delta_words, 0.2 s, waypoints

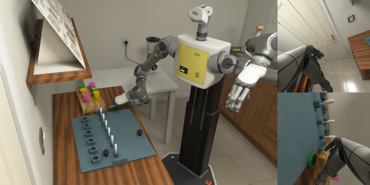R -144 974 1519, -36 70 62, -87 0 -50, 69, tips 9 -8 134, 17 107 135, 7 47 80, -11 44 71. L 386 475 785, 0 100 0, 73 0 68, 104, tips 9 10 133, 25 -112 135, 7 -113 135, -11 -113 131. Base. Camera 1901, 1 49 87, 100 -2 0

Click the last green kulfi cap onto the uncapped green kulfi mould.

R down 3 away 1 cw 1 close 14t502510500i500488500m500500500r500500500 L right 0 B500500500
